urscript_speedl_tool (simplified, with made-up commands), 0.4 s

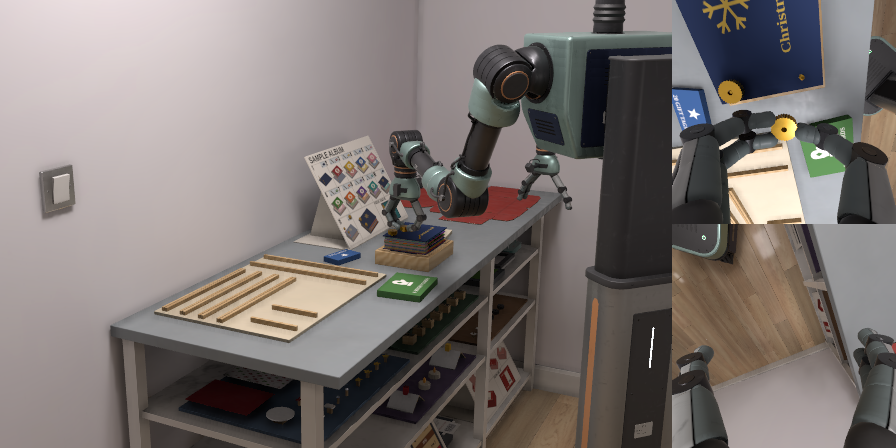R 622 622 2521, 4 100 2, -63 1 78, 126, tips 0 -86 139, 12 85 140, -12 85 140. L 180 628 2235, 0 100 0, 74 1 -67, 17, tips 0 19 129, 12 -16 131, -12 -13 130. Base. Camera 741, 0 26 96, 100 0 0

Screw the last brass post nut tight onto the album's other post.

right: speedl(in_tool([-0.001, 0.000, 0.000, 0.00, 0.01, 0.00]), a=5)
right: rq_move(0)
right: set_thumb([0.000, 0.000, 0.000])
right: set_index([0.000, 0.000, 0.000])
right: set_middle([0.000, 0.000, 0.000])
left: speedl(in_tool([0.044, 0.033, -0.015, -0.01, 0.01, 0.08]), a=5)
left: rq_move(252)
left: set_thumb([0.000, 0.000, 0.000])
left: set_index([0.000, 0.000, 0.000])
left: set_middle([0.000, 0.000, 0.000])
set_base([0.000, 0.000, 0.000])
